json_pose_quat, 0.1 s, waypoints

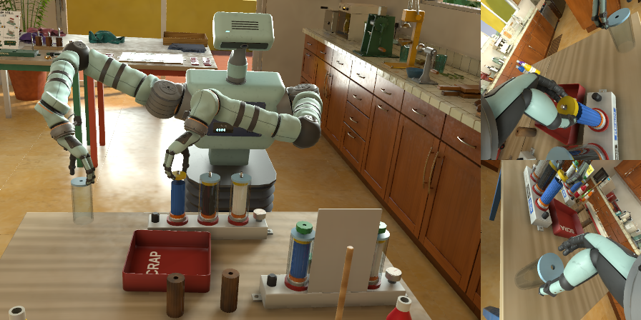R 382 -460 940, 0 0 -100, 73 68 0, 70, tips 13 -2 105, 20 81 105, 6 81 105. L 460 -197 985, 0 0 -100, -69 72 0, 33, tips 12 -14 104, 20 -59 106, 5 -60 105. Base. Camera 1698 -222 1518, -92 14 -37, 13 99 7
{"right": {"position": [0.382, -0.460, 0.940], "rotation": [0.001, -0.397, -0.918, -0.001], "gripper": 0.070, "thumb": [0.013, -0.002, 0.105], "index": [0.020, 0.081, 0.105], "middle": [0.006, 0.081, 0.105]}, "left": {"position": [0.460, -0.197, 0.985], "rotation": [0.001, -0.372, 0.928, 0.002], "gripper": 0.033, "thumb": [0.012, -0.014, 0.104], "index": [0.020, -0.059, 0.106], "middle": [0.005, -0.060, 0.105]}, "base": [0.000, 0.000, 0.000]}

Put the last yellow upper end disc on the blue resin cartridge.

{"right": {"position": [0.384, -0.460, 0.924], "gripper": 0.061, "thumb": [0.013, 0.002, 0.105], "index": [0.020, 0.076, 0.105], "middle": [0.006, 0.076, 0.105]}, "left": {"position": [0.460, -0.197, 0.971], "rotation": [0.002, -0.372, 0.928, 0.002], "gripper": 0.018, "thumb": [0.014, -0.031, 0.101], "index": [0.019, -0.049, 0.103], "middle": [0.005, -0.053, 0.103]}, "base": [0.001, 0.000, 0.000]}
